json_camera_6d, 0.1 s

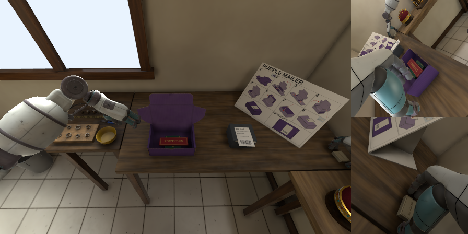R 834 193 771, 17 63 76, -10 -75 65, 77, tips 21 10 153, 30 108 154, 6 106 155. L -226 30 713, 13 46 88, -97 -11 21, 58, tips 21 -19 153, 30 -97 155, 6 -97 154. Base. Head 0 49. Camera 727, 0 -66 -75
{"right": {"position": [0.834, 0.193, 0.771], "rotation": [-0.980, 0.188, 0.063, -0.102, -0.752, 0.651], "gripper": 0.077, "thumb": [0.021, 0.010, 0.153], "index": [0.030, 0.108, 0.154], "middle": [0.006, 0.106, 0.155]}, "left": {"position": [-0.226, 0.030, 0.713], "rotation": [-0.190, 0.881, -0.434, -0.973, -0.108, 0.206], "gripper": 0.058, "thumb": [0.021, -0.019, 0.153], "index": [0.030, -0.097, 0.155], "middle": [0.006, -0.097, 0.154]}, "base": [0.000, 0.000, 0.000], "head": [-0.001, 0.849]}

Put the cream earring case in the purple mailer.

{"right": {"position": [0.834, 0.195, 0.773], "rotation": [-0.980, 0.190, 0.059, -0.105, -0.746, 0.657], "gripper": 0.078, "thumb": [0.021, 0.010, 0.153], "index": [0.031, 0.108, 0.155], "middle": [0.006, 0.106, 0.154]}, "left": {"position": [-0.235, 0.002, 0.726], "rotation": [-0.409, 0.837, -0.364, -0.897, -0.295, 0.330], "gripper": 0.058, "thumb": [0.021, -0.019, 0.153], "index": [0.030, -0.097, 0.155], "middle": [0.006, -0.096, 0.154]}, "base": [0.000, 0.000, 0.000], "head": [-0.001, 0.849]}
